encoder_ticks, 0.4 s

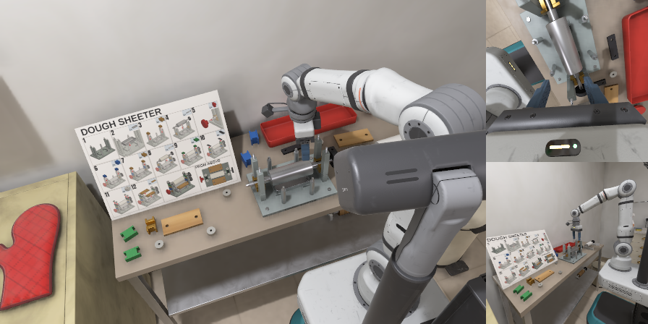R joints -14 -1 118 -4 65 -57, 421 80 935, -1 -6 -100, 96 -29 1, 62. Torso joints 319. Base. Camera -227 367 1697, 65 -11 -75, -28 -95 -10
1883,2032,3390,2005,2788,1397,62,319,0,0,2048

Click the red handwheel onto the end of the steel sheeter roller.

1948,2049,3350,1977,2851,1534,76,319,0,0,2048
